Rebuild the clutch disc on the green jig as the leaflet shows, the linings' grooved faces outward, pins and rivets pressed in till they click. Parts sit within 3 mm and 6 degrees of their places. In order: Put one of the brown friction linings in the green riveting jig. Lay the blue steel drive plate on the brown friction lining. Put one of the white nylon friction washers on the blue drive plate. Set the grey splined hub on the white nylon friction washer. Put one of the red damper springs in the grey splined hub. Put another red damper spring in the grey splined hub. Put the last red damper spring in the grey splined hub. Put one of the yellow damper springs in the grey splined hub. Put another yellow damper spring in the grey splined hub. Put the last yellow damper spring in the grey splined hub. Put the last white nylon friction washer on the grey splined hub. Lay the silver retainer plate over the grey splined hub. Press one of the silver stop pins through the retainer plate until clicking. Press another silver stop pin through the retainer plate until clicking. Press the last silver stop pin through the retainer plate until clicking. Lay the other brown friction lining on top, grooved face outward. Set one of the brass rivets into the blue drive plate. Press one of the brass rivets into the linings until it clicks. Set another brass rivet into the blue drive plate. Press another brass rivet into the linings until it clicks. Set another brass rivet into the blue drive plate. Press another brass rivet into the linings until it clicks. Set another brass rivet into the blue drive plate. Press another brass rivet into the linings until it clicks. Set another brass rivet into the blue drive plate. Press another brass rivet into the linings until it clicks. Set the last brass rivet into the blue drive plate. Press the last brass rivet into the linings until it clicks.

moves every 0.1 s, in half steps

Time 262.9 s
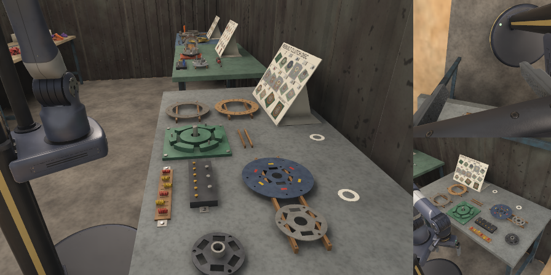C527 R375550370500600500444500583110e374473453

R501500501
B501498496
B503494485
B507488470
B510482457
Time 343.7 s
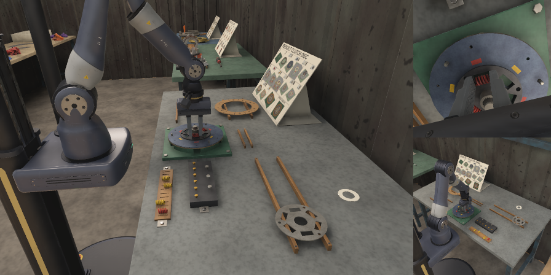C527 R487608470500600500400500494024e440480455

R499510499
R499510499
R499506499
R499498499
hold
hold
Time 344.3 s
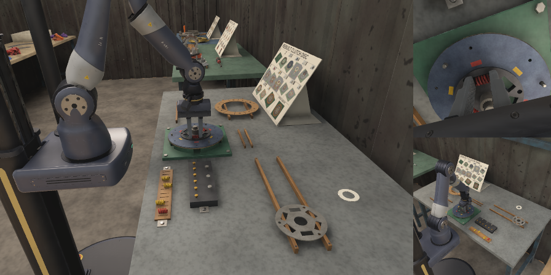C527 R487610470500600500400500494024e441480455

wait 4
R501498499
hold
hold
hold
R499502499
R499504499
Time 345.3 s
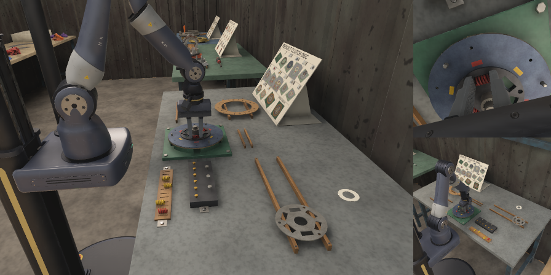C527 R487610470500600500400500494024e441480455

R499504499
hold
hold
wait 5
R500500497501500499510
R500500497501500499505
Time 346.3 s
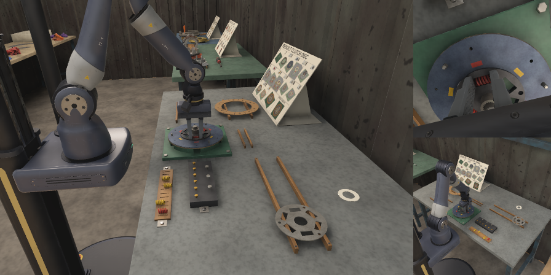C527 R487610469500600500400500494030e442481455

R499498499
hold
R499492499
R499480499
R497466489
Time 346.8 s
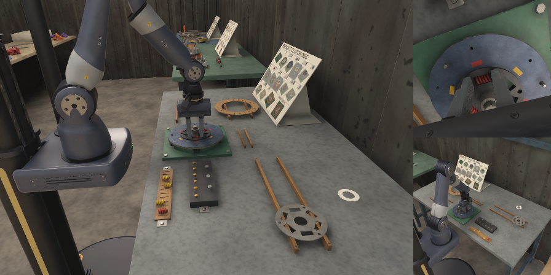C527 R487608469501600500400501494029e440480454

R492458469
R486464443
R482482419
R481496407500498500506
R479500402
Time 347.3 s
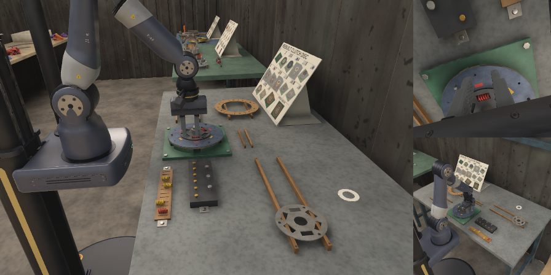C527 R483601453501600501400501493034e431475446

R479500402
R479500402
R478500404499498501500
R479500402
R479500402
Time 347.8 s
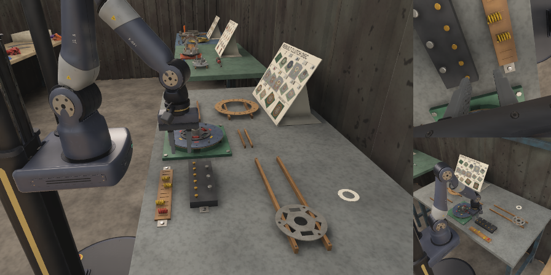C527 R478601429500600501400500492035e428475437

R481500401
R482498402
R481500401
R479500402
R479500402497498500500
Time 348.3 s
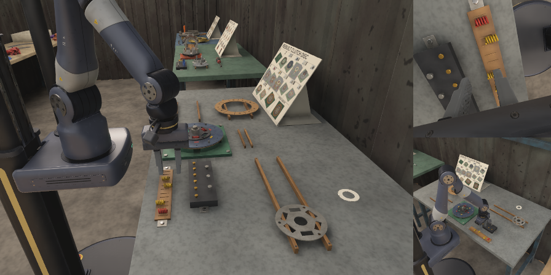C527 R472601399500600501400500492035e427476427

R482512411
R486538432
R493550456
R497544480
R499528496
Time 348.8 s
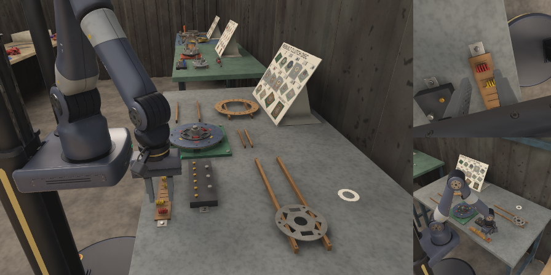C527 R469610383500600501400500491035e433481415

R499514501
R500504500500500500500
hold
R500498500
R499502501
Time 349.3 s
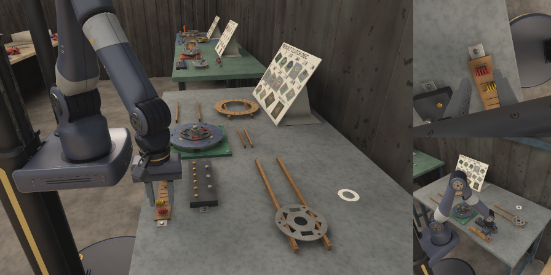C527 R469612383500600501400500491035e434482414

R499514501
R499522501
R499522501
R499516499
hold
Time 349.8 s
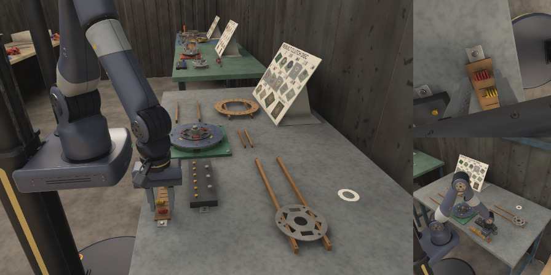C527 R469617384500600501400500491035e437484411

R500500500
R499498501499500499485
hold
hold
hold
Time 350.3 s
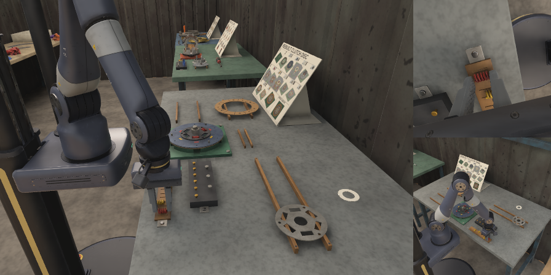C527 R469617384501600500400501491024e437484411

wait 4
R501500501
hold
hold
hold
R499484501
R500464503
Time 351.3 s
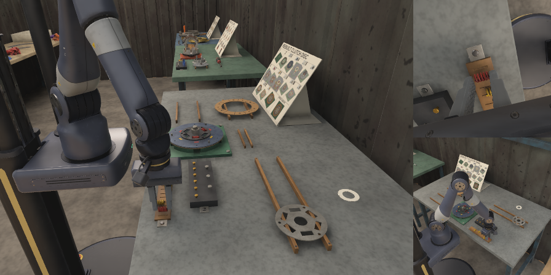C527 R469614384501600500400501491024e436483412

R499438504
R500422511500496500500
R503436542501486501500
R507460578501478501500
R507482598500472500500
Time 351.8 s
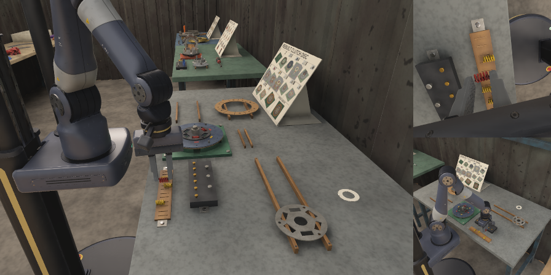C527 R470600393500600500402500482024e426476425

R507496603500470500500
R509502603503470500500
R509500606503470500500
R508500605501470499500
R507502603501470499500
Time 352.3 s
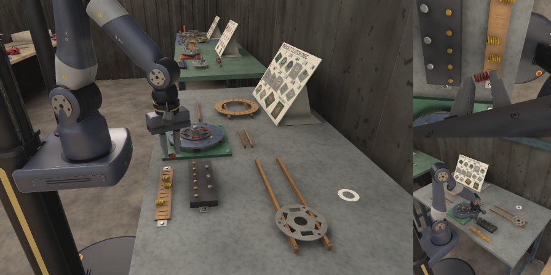C527 R472599424500600499412500452024e422473437

R509500603503470500500
R511500605503468500500
R509500606503468500500
R508502605503470500500
R509502603503470500500
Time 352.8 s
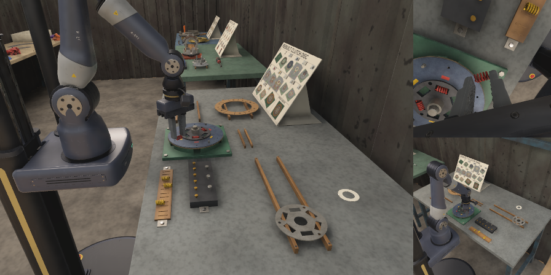C527 R474599450500600500428500431024e422473445

R509500603501470501500
R509500606501470501500
R509502603503470500500
R508512593503472500500
R508526579501476499500
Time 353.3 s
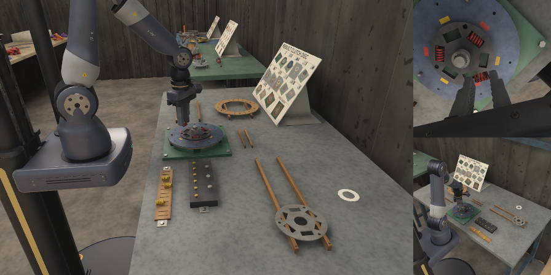C527 R476601480499600499452499412024e428475455

R505534548501486499500
R503534520
R501520504
R500508500
hold
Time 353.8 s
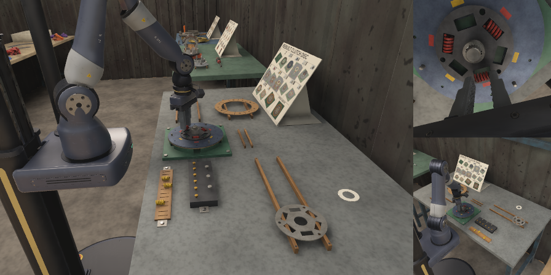C527 R477607485500600500455500411024e434478460

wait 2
R499498499
R499500499
R500502497500498500500
R500504497
R499508499
R499510499
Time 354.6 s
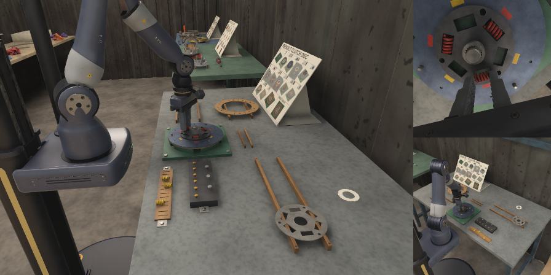C527 R477608485500600500456500410024e435479461

R499510499
R499510499
hold
R499498499
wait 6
R500498497
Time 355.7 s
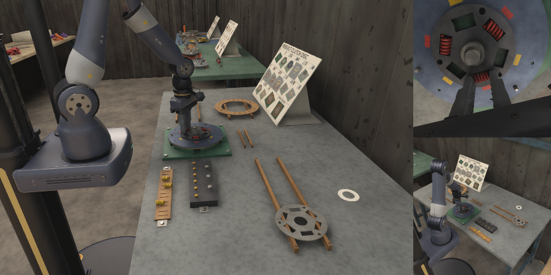C527 R477609484500600500456500410024e436479462

hold
hold
hold
R499502499
R499506499
hold
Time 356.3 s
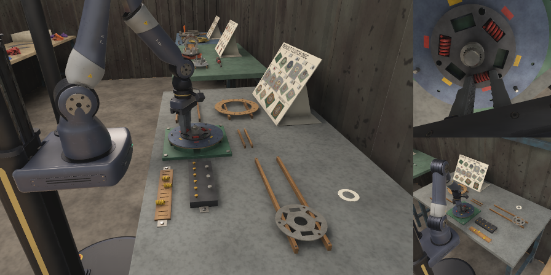C527 R477610484500600500456500410024e437480462

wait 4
R500498497
hold
hold
hold
R499500499500502500510
R499500499500502500505
hold
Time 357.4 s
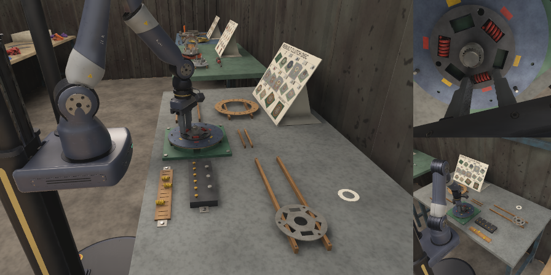C527 R477610484500600500455500411029e437480462

hold
R500490497
R500474497
R497462486500504500500
R492460463500514500500
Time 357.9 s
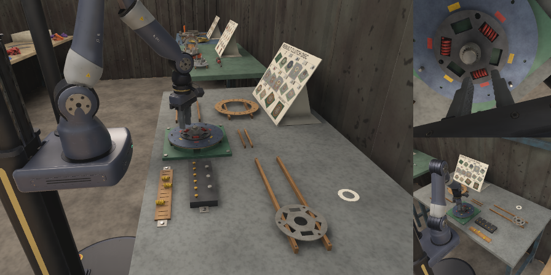C527 R477604482500600500453500412029e433478459

R488470442500526500500
R486486426500532500500
R486496418500536500506
R485500416500536500500
R485500416500536500500
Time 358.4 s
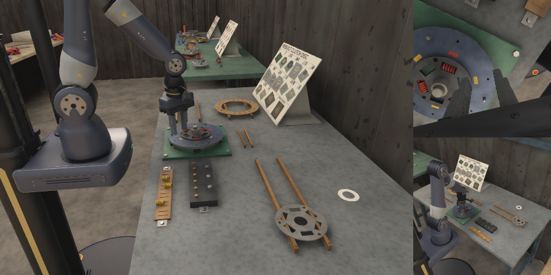C527 R473601461500600501428501431035e425474449

R485500416500536500500
R486500418497536500500
R486500418497538500500
R488500416500536500500
R486500415500536500500
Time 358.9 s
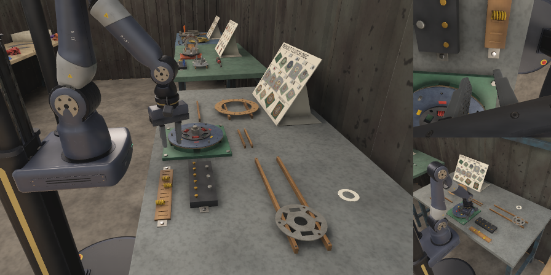C527 R469601439500600502408501460035e421473442

R486500418497536500500
R486500418497536500500
R488512422499534501500
R489536432499530501500
R495548455497520500500
